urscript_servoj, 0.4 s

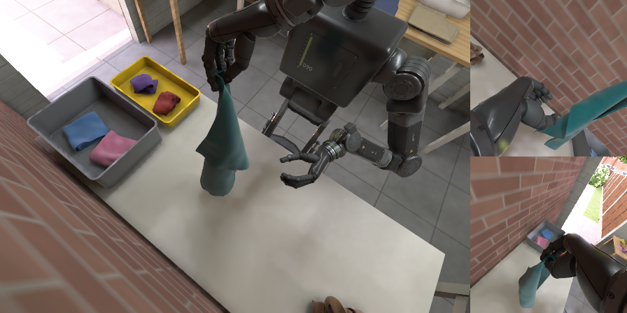R joints 149 2 -121 66 111 -106 126, 485 -80 585, 32 5 -95, 22 -98 2, 0, tips 15 49 121, 28 54 125, 4 55 125, -12 50 121, -28 52 109. L joints 2 38 -33 144 -19 -50 134, 396 94 283, 57 -81 -11, -82 -58 1, 33, tips 15 -23 125, 21 -71 126, 4 -71 125, -12 -71 122, -27 -73 109. Torso joints 351. Base. Camera 713 95 892, -38 -21 -90, -60 79 7
servoj([2.6073, 0.0341, -2.1160, 1.1536, 1.9334, -1.8439, 2.1908]) # right
rq_move(255) # right
set_thumb([0.015, 0.049, 0.121]) # right
set_index([0.028, 0.054, 0.125]) # right
set_middle([0.004, 0.055, 0.125]) # right
set_ring([-0.012, 0.050, 0.121]) # right
set_little([-0.028, 0.052, 0.109]) # right
servoj([0.0367, 0.6699, -0.5679, 2.5104, -0.3304, -0.8727, 2.3443]) # left
rq_move(167) # left
set_thumb([0.015, -0.023, 0.125]) # left
set_index([0.021, -0.071, 0.126]) # left
set_middle([0.004, -0.071, 0.125]) # left
set_ring([-0.012, -0.071, 0.122]) # left
set_little([-0.027, -0.073, 0.109]) # left
set_torso([0.351])
set_base([0.000, 0.000, 0.0000])

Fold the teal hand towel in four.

servoj([2.6293, 0.1606, -2.0461, 1.3185, 1.8726, -1.7164, 2.0417]) # right
set_thumb([0.020, 0.072, 0.107]) # right
set_index([0.020, 0.038, 0.117]) # right
set_middle([0.004, 0.047, 0.121]) # right
set_little([-0.027, 0.053, 0.109]) # right
servoj([0.0852, 0.7691, -0.5388, 2.4864, -0.1931, -0.7631, 2.3585]) # left
rq_move(172) # left
set_index([0.021, -0.070, 0.126]) # left
set_middle([0.004, -0.070, 0.125]) # left
set_ring([-0.012, -0.072, 0.122]) # left
set_base([0.000, 0.000, -0.0002])
